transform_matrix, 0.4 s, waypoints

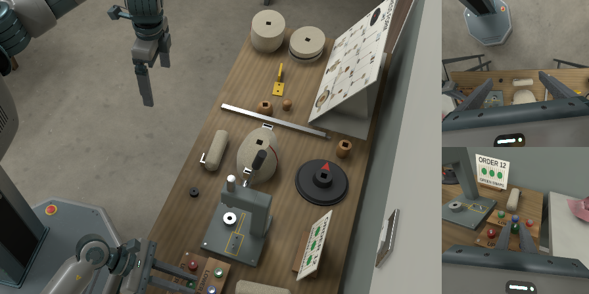R 639 -140 838, 85 8 -52, 9 -100 0, 23. L 449 267 1102, 0 0 -100, 0 100 0, 128. Camera 800 -493 1990, -13 56 -82, 97 24 0
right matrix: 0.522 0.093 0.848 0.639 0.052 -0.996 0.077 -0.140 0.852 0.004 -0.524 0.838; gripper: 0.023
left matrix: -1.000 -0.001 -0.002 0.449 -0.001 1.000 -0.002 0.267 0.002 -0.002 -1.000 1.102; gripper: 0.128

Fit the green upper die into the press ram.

right matrix: 0.574 -0.074 0.815 0.636 -0.044 -0.997 -0.059 0.001 0.818 -0.002 -0.576 0.863; gripper: 0.000
left matrix: -1.000 0.000 -0.001 0.449 0.000 1.000 -0.002 0.269 0.001 -0.002 -1.000 1.101
